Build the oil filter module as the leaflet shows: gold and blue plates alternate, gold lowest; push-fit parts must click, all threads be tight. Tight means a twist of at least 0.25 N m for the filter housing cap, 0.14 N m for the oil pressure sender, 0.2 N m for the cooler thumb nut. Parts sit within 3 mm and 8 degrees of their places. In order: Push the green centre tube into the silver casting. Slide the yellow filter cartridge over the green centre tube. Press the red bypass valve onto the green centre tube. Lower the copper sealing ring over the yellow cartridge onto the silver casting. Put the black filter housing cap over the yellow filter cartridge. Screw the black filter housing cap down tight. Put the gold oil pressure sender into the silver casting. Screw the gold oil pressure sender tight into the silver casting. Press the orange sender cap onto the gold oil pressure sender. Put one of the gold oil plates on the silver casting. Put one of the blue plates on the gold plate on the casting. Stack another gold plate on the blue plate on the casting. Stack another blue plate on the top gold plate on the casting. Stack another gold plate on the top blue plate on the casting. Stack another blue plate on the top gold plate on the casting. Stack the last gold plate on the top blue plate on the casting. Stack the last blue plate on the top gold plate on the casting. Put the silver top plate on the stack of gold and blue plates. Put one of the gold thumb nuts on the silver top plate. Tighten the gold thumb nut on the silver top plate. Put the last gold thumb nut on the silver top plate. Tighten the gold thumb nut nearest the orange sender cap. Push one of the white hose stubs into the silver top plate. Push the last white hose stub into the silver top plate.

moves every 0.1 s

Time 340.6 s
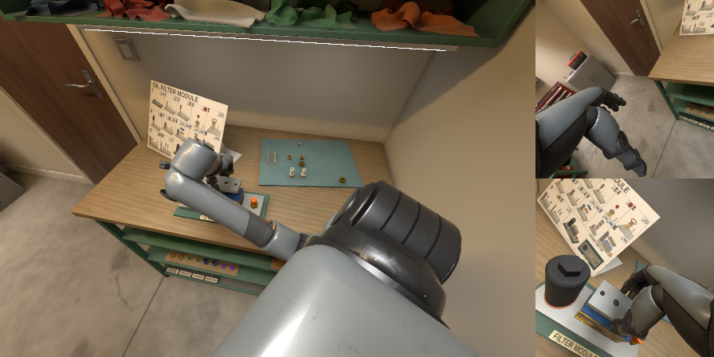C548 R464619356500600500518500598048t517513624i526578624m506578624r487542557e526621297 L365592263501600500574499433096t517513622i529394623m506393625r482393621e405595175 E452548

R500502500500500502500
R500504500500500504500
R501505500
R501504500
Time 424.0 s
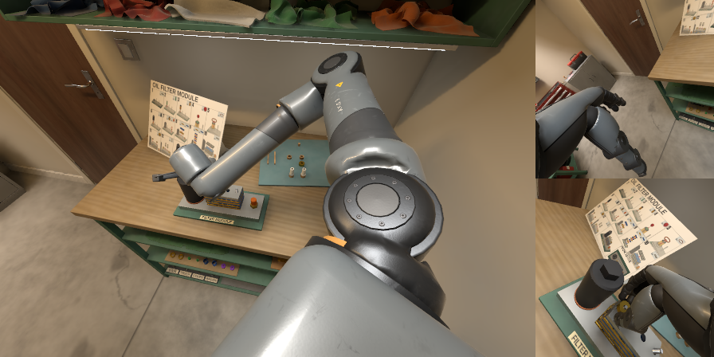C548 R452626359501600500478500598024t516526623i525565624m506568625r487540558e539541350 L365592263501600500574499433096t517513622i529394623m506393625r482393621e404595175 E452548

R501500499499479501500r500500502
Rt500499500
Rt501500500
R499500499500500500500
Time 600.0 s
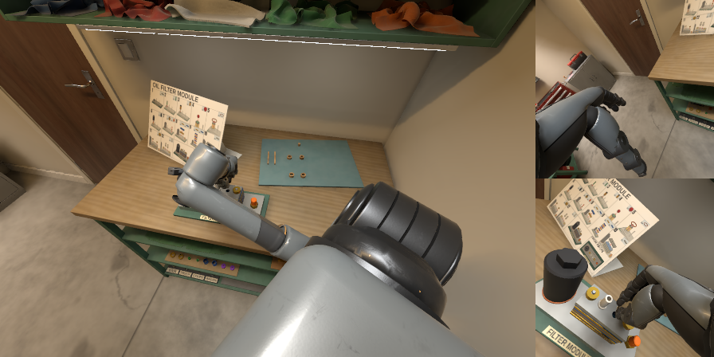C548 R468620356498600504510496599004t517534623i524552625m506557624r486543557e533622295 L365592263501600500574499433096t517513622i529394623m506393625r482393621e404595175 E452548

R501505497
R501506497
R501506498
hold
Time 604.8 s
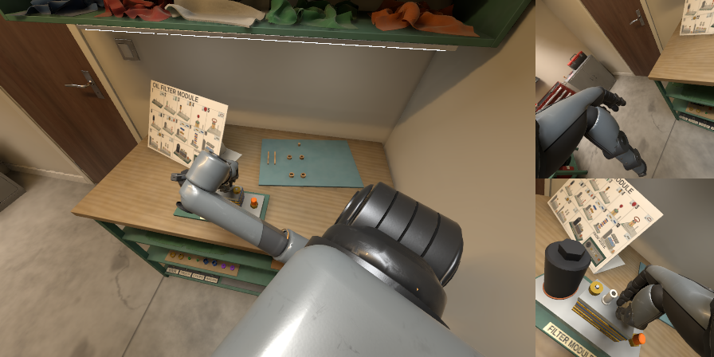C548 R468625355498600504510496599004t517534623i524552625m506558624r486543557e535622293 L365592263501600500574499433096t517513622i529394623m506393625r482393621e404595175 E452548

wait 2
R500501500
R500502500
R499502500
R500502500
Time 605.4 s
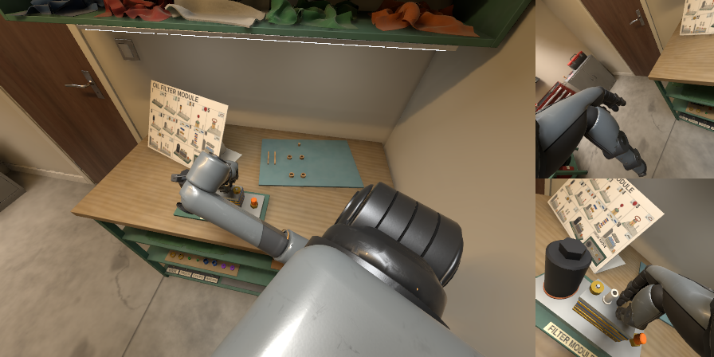C548 R468625355499600504510496599004t517534623i524552625m506558624r486543557e535622292 L365592263501600500574499433096t517513622i529394623m506393625r482393621e404595175 E452548

hold
R500501500
Rt500508498i500498499
hold
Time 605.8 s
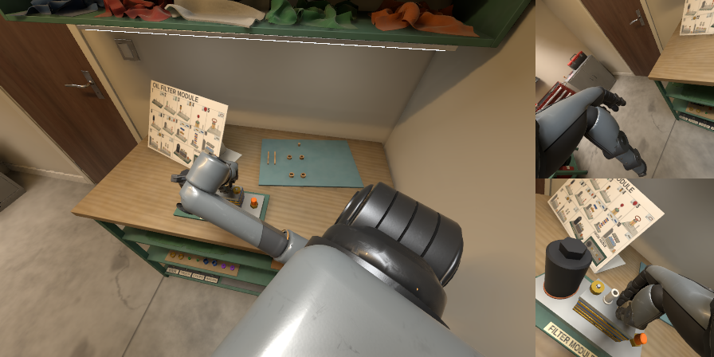C548 R468626355499600504510496599004t517534623i524552624m506558624r486543557e535622292 L365592263501600500574499433096t517513622i529394623m506393625r482393621e404595175 E452548

Rt500511497i500497499m500493497
R500504500t501517494i500494498m500490496
R500508500t501519493i500493497m500489495
R500512500t501519493m500488495
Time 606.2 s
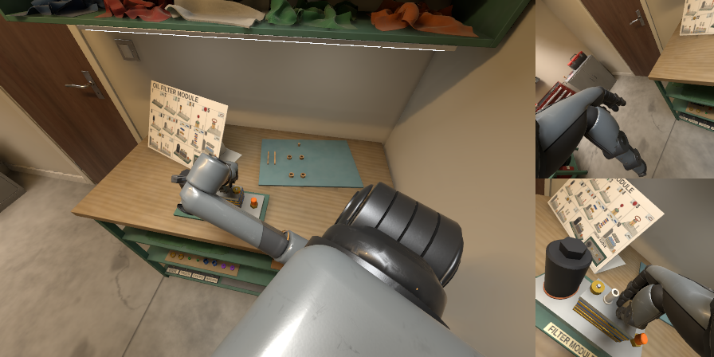C548 R467626356498600505510495599002t517536623i524550624m506557623r486543557e535623293 L365592263501600500574499433096t517513622i529394623m506393625r482393621e404595176 E452548

R500515500m500489496 L500500501
R500516500t502518494i499491497m500490497
hold
R501516501
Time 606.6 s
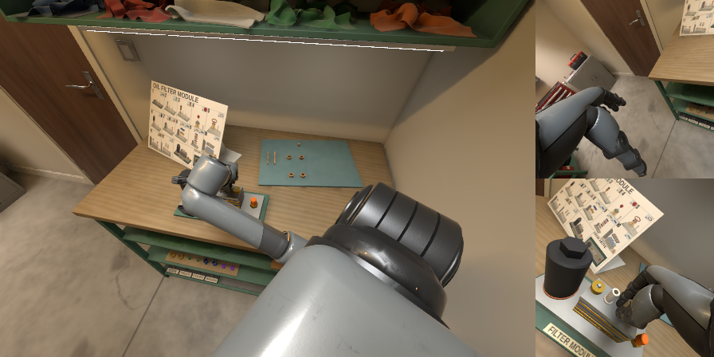C547 R467627356498600506510494599001t518535623i524549624m506557623r486543557e536623293 L365592263501600500574500433096t517513622i529394623m506393625r482393621e404595176 E452548

R501515500
R501509500
R500503500
R500499500e500499504
R501496500
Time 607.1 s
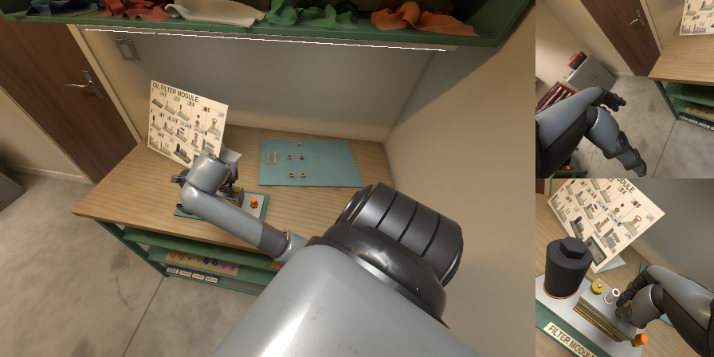C548 R468626355499600505510496599001t518535623i524549624m506557624r486543557e536622293 L365592263501600500574499433096t517513622i529394623m506393625r482393621e404595175 E452548

hold
Rt501517494i499493497m500491496
Rt501519492i499492496
Rm500490495 L501500500
R501497500
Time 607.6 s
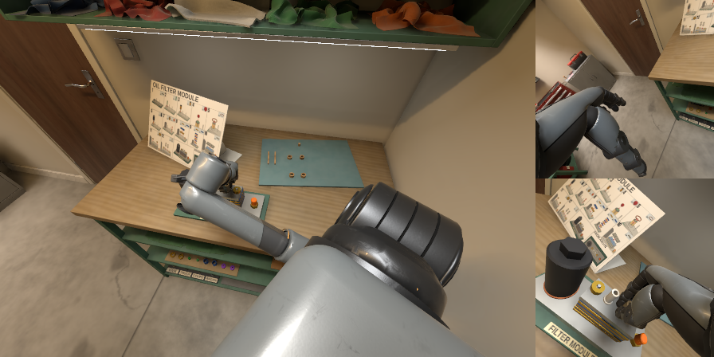C548 R468626355499600504510496599001t518535623i524549624m506557624r486543557e536622293 L365592263501600500574499433096t517513622i529394623m506393625r482393621e405595175 E452548

R501496500t501519493i499493497
L501499500
R501495500
hold
L501500499
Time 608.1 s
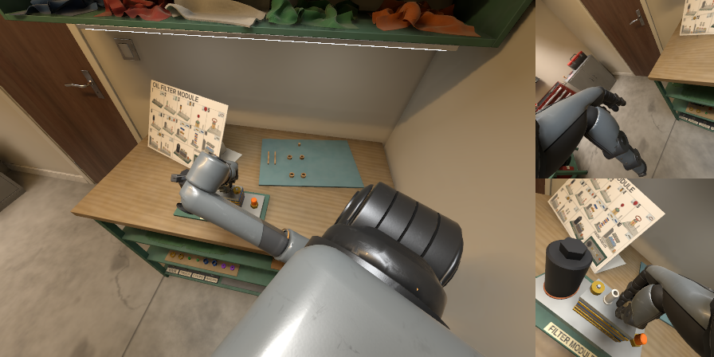C548 R468626355499600504510496599002t518535623i524549624m506557624r486543557e536622293 L366592263501600500574499433096t517513622i529394623m506393625r482393621e404595175 E452548

hold
R502496500t501515495i500495498m500493497
R502497500t500505499i500498499m500497499
R501499500t500499500i500501500m500501500 L501500498
Rt500499500i500501500m500501500
Rt500499500i500502500m500502500
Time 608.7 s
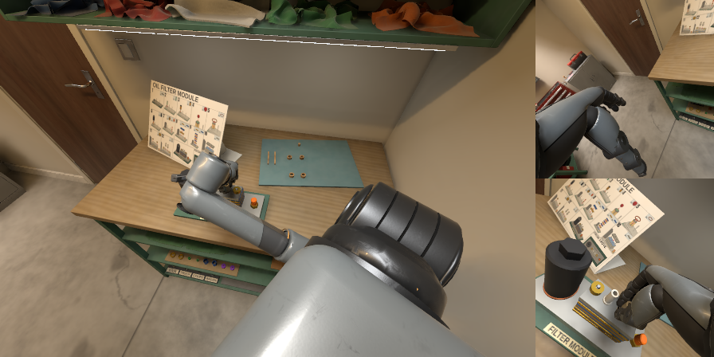C548 R468625356498600504510496599006t518532624i524551624m506558625r486543557e536622293 L365592263501600500574499433096t517513622i529394623m506393625r482393621e405595175 E452548

R500499499t500499500i500502500m500502500 L500499500
R500499500t500495499i501509500m500506499r500499501
R501496500t499489500i502519501m500511500r500499505
R501493499t499485500i502523500m500515500r500499505
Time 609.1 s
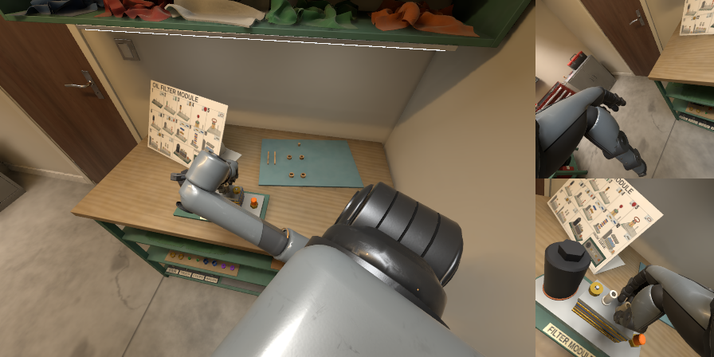C548 R468624355498600504510496599025t517525624i525565625m506567624r487541560e535622293 L365592263501600500574499433096t517513622i529394623m506393625r482393621e404595175 E452548

R500486499t499490500i501515500m500510500r500499506
R500479500t500496500m500505500r500499505
R500476500r500499504
R500476500
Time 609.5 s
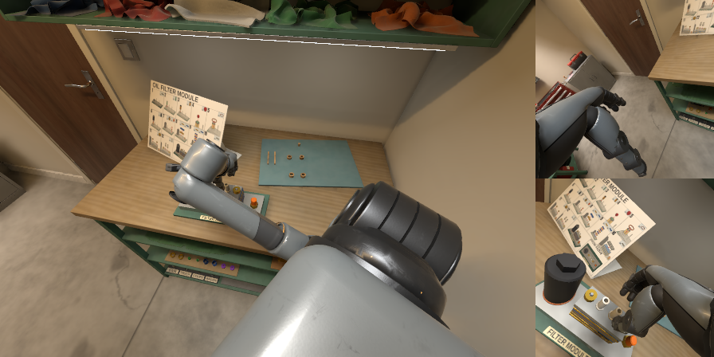C548 R468615355498600504510496599040t517518624i526575624m506575624r487540566e531621296 L365592263501600500574499433096t517513622i529394623m506393625r482393621e404595175 E452548

R504475499r500500501
R508474499e481500496
R510475498e469501482
R509476498e465500478
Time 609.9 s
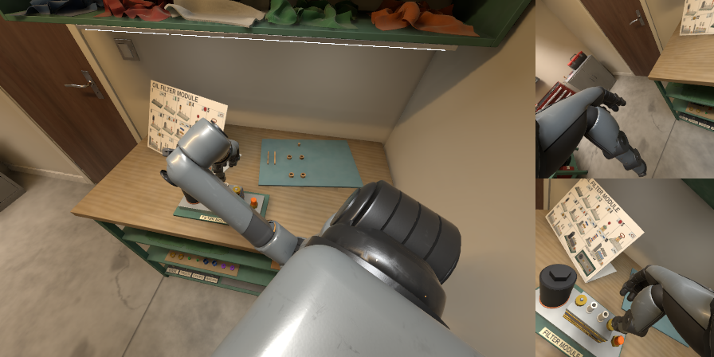C548 R471604355498600504510496599040t517518624i526575624m506575624r487540566e522621294 L365592263501600500574499433096t517513622i529394623m506393625r482393621e404595175 E452548

R507483498e474498484
R504491499e485498491
R503496500e494499496
hold
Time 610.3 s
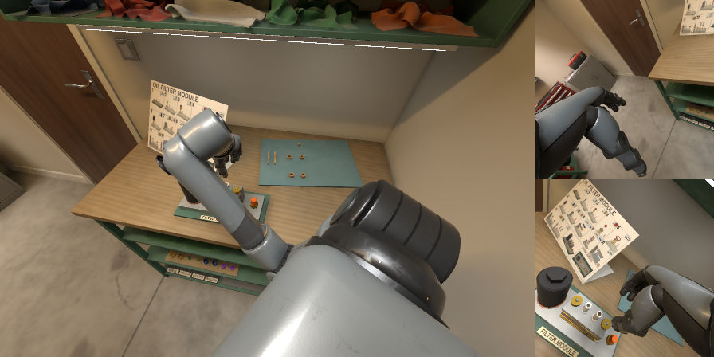C548 R473600354498600504510496599040t517518624i526575624m506575624r487540566e515620290 L365592263501600500574499433096t517513622i529394623m506393625r482393621e404595175 E452548

hold
hold
hold
hold
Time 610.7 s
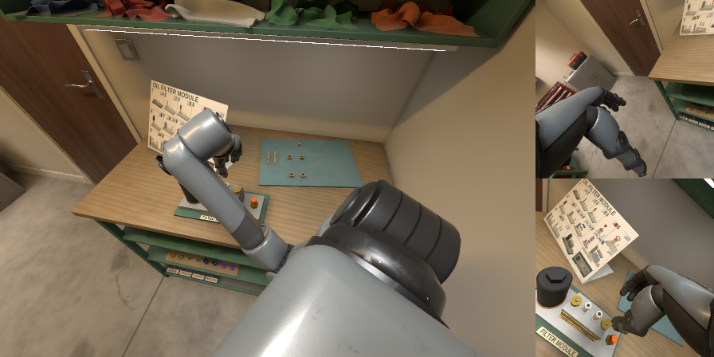C548 R473600354499600504510496599040t517518624i526575624m506575624r487540566e515620290 L365592263501600500574499433096t517513622i529394623m506393625r482393621e404595175 E452548

hold
hold
hold
hold
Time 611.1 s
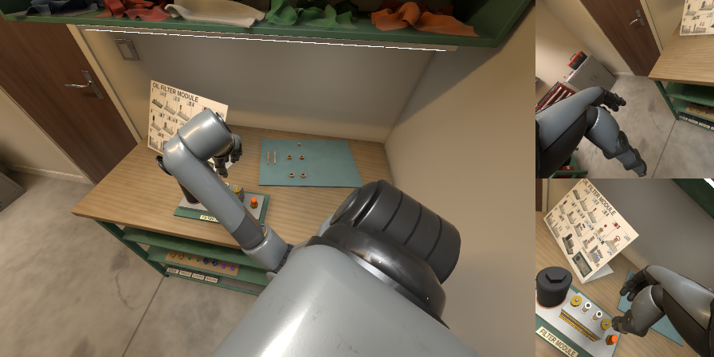C548 R473600354499600504510496599040t517518624i526575624m506575624r487540566e515620290 L365592263501600500574499433096t517513622i529394623m506393625r482393621e404595175 E452548

done
